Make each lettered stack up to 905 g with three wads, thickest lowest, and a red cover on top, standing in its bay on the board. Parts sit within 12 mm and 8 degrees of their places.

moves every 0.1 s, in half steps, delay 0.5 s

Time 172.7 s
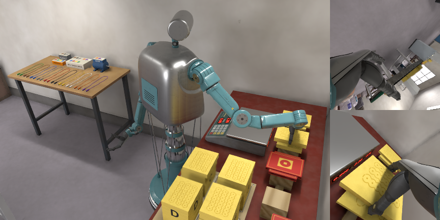C533 R662750556500600502548498588096t516480618i521613620m504613622e583706538 L385798620422461451532408523096t515512623i521394624m504394625e450730675

R411474433500526500500
R409476437500526502500
R408476439500526502500
R405476444500526502500
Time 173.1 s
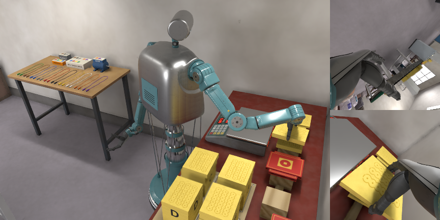C533 R652740547501600501558498582096t515481618i521612620m504612622e570709531 L385798620422461451532408523096t515512623i521394624m504394625e450730674

R401476447500526502500e420518508
R402478449500526502500
R401478453500526500500
R399482455500526500500e403492506
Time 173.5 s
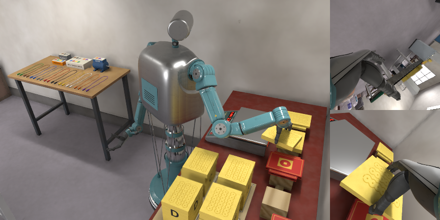C533 R633734533502600501573498569096t515481618i521612620m504612622e551713527 L385798620422461451532408523096t515512623i521394624m504394625e450730674

R397488456502528502500e402486508
R397492454502528502500t500507503i500493504m500494502
R397494456500526500500
R395494458500526500500
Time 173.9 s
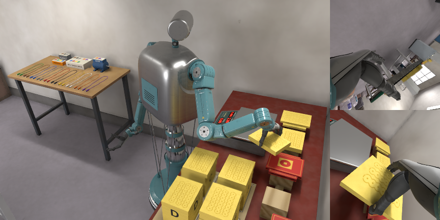C533 R615729523502600501583498555096t514481618i521612620m504612622e538715528 L385798620422461451532408523096t515512623i521394624m504394625e450730675

R395494458500526502500
R395496456500526502500e442492536
R397496456500528500500
R397496454500528500500
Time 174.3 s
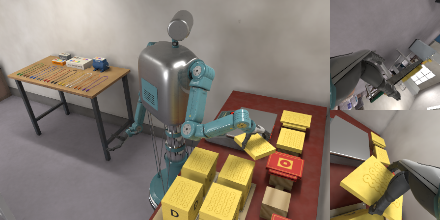C533 R590726512502600501594497535096t515481619i521612621m504611622e514714533 L385798619422461451532408523096t515512623i521394624m504394625e450730675

R398494451500526502500e468494525
R398496449500526502500e498510519
R402498449500528502500e509514513
R404500448500528500500e501502504
